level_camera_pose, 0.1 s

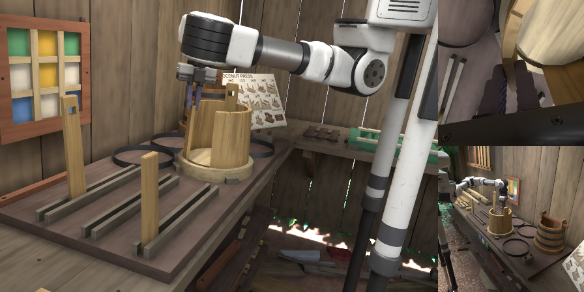R -62 203 1068, -6 100 -2, 96 6 28, 12. Base. Camera 430, 3 29 96, 100 -10 0
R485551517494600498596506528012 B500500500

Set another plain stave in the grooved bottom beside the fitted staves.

R485551517495600498596506528033
